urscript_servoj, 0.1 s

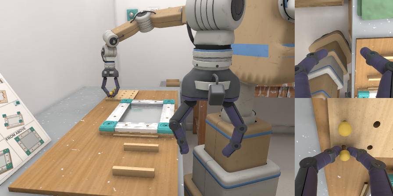R joints 91 47 -124 55 -55 26 -52, 451 -482 46, 6 14 -99, -92 40 0, 8, tips 0 -12 146, 0 12 147. L joints 119 50 -124 114 -72 11 -52, 356 348 170, 0 0 -100, 92 -40 0, 58, tips 0 38 146, 0 -37 146. Torso joints 531. Base. Camera 540 641 374, -24 -92 -30, -96 26 -3
servoj([1.5847, 0.8134, -2.1657, 0.9526, -0.9685, 0.4501, -0.9019]) # right
rq_move(239) # right
set_thumb([0.000, -0.012, 0.146]) # right
set_index([0.000, 0.012, 0.147]) # right
servoj([2.0830, 0.8708, -2.1639, 1.9951, -1.2557, 0.2003, -0.9162]) # left
rq_move(138) # left
set_thumb([0.000, 0.038, 0.146]) # left
set_index([0.000, -0.037, 0.146]) # left
set_torso([0.531])
set_base([0.000, 0.000, 0.0000])

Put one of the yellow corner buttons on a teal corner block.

rq_move(255) # right
set_thumb([0.000, -0.007, 0.146]) # right
set_index([0.000, 0.007, 0.147]) # right
set_thumb([0.000, 0.037, 0.146]) # left
set_base([0.000, 0.000, 0.0001])
